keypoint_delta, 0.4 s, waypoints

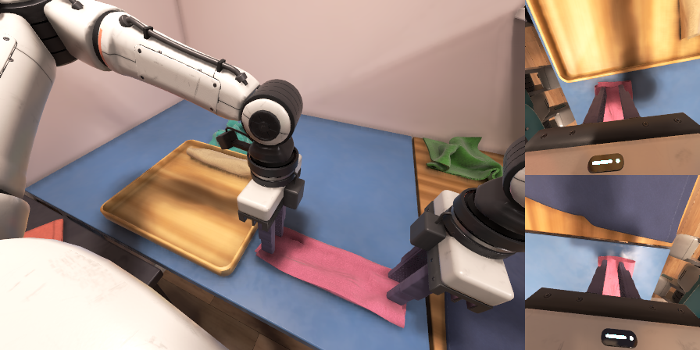R 223 373 143, -7 100 4, -45 0 -89, 26. L 20 374 232, 3 100 -2, 46 0 89, 30. Base. Head 32 42. Camera 397, 0 67 74, 100 0 0

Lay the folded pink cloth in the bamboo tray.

R513492482464492528456492512 L497490497510499502504499491 B500500500 E501500
